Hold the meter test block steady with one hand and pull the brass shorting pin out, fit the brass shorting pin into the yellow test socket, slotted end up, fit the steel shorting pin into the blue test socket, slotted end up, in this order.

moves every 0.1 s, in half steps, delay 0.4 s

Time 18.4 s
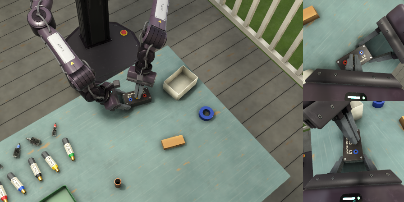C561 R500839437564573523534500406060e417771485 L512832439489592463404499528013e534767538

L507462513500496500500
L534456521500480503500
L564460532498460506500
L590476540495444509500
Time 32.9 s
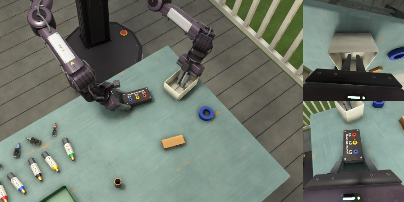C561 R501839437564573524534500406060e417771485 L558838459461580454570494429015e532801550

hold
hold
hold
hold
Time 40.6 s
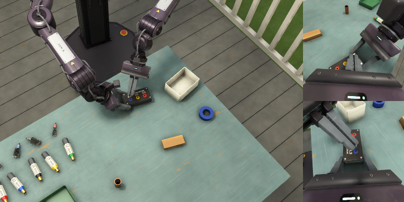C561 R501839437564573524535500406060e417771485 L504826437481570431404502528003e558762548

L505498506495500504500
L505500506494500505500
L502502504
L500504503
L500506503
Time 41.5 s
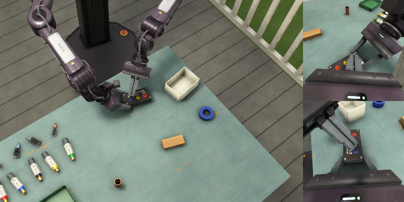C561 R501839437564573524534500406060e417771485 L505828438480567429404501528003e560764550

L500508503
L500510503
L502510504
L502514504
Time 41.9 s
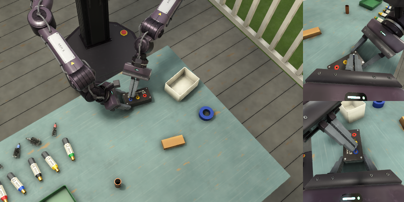C561 R501839437564573524535500406060e417771485 L505830438480567429404501528003e559765550

L500510503
hold
hold
hold
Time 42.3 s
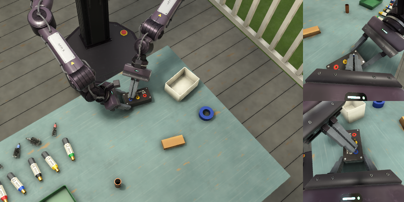C561 R501839437564573523534500406060e417771485 L505832438480567428404501528003e559766550

R498496506500500500518 L502500504502500501510
L502500504502500501509
L500500503501500498500
hold
L500500503
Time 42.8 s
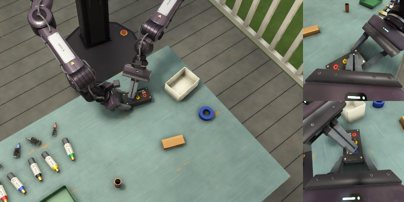C561 R501839437564573524534500406060e417771485 L505832438480566428404501528003e559766550

hold
R499498504 L502496504
R492484501 L503482510
R478466498e488478496 L503462515500500500528
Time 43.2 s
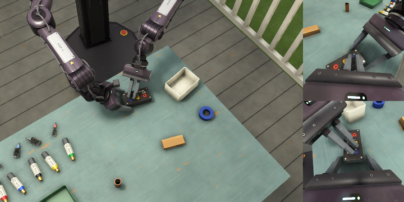C561 R500838437564573524534500406078e417771485 L505832438480567429404501528012e559766549

R464442500e465462496 L508436529
R454426504e454458497 L511418541
R451420510e450456502 L514412547
R453424514e452456506 L513418548
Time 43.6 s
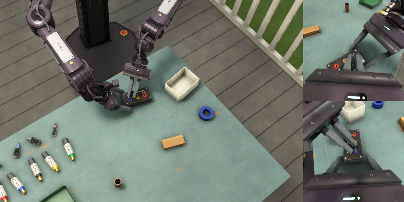C561 R498835437564573524534500406078e414769485 L506829439480567429404501528012e561764551

R465442513 L510438539
R477462510 L507460523
R491482505 L504482511
hold
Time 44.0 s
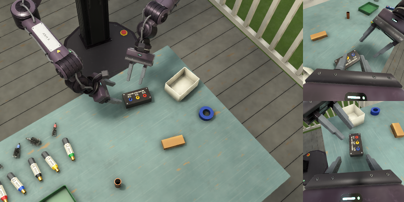C561 R488819438564573523534500406078e401760485 L508811449480567429404501528040e569755558

hold
R501498506
hold
hold
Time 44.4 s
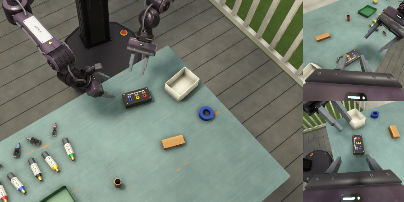C561 R485814438564573523534500406078e398757486 L509806452480567429404501528040e571753560

R501498506
R499496507 L500498503
hold
hold
hold
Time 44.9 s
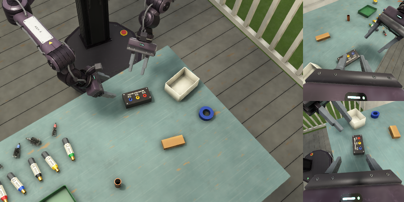C561 R485814439564573524534500406078e397757486 L509806452480567429404501528040e570753560

hold
hold
hold
hold
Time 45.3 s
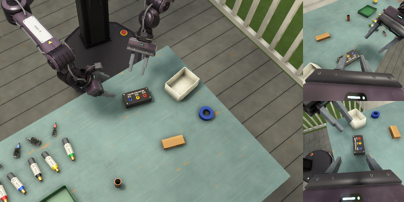C561 R485814439564573524534500406078e397757486 L509806452480567429404501528040e570753560

hold
hold
hold
hold
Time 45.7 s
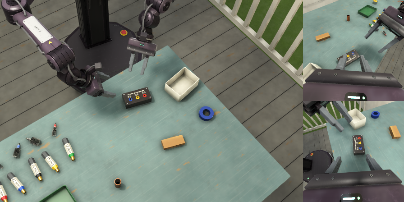C561 R485814439564573524534500406078e397757486 L509806452480567429404501528040e570753560

hold
hold
hold
hold
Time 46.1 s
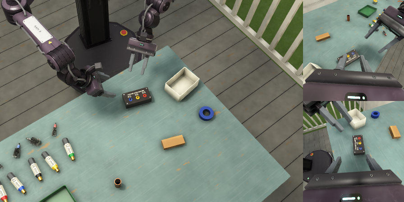C561 R485814439564573524534500406078e397757486 L509806452480567429404501528040e570753560

done
